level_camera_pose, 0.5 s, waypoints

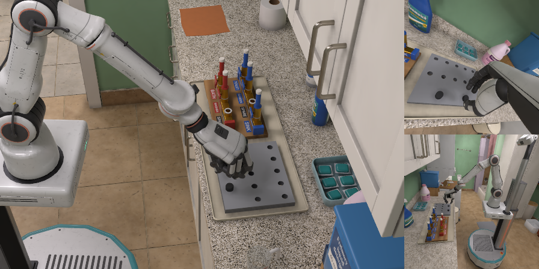R 72 1260 1114, 2 100 -1, 97 -2 -25, 30, tips 21 41 177, 33 92 178, 9 92 178, -14 57 94, -30 56 84. Camera 1352, 0 71 71, 100 0 0
R518815529502600499597498475030t500500500i500500500m500500500r500500500l500500500

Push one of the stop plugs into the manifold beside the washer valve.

R519820523500600500593500462030
